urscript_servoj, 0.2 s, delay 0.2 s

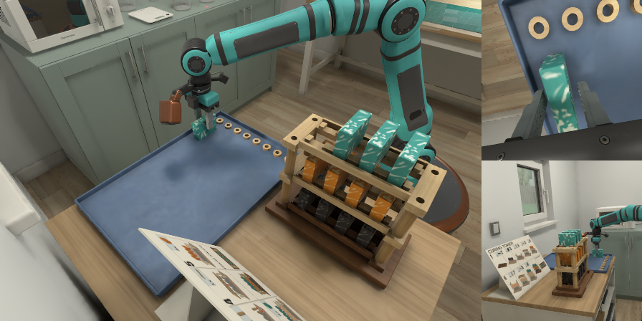R joints 39 22 82 0 76 -42, 693 -510 857, 0 0 -100, -5 100 0, 42. Camera 1153 128 1436, -50 -51 -70, -71 71 -1
servoj([0.6786, 0.3864, 1.4271, -0.0017, 1.3250, -0.7293])
rq_move(158)

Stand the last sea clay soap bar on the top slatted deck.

servoj([0.6781, 0.3879, 1.4252, -0.0014, 1.3266, -0.7289])
rq_move(254)
